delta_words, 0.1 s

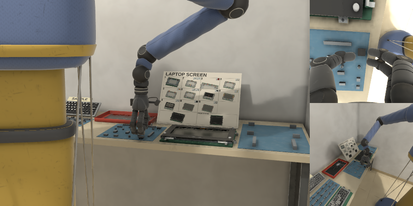R -61 423 1581, 0 100 0, -28 0 -96, 29, tips 0 -26 158, 15 25 161, -15 25 161. Base. Camera 442, 0 18 98, 100 0 0

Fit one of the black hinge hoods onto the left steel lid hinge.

R down 7 near 1 open 1t500500500i500499499m500499499 B500500500
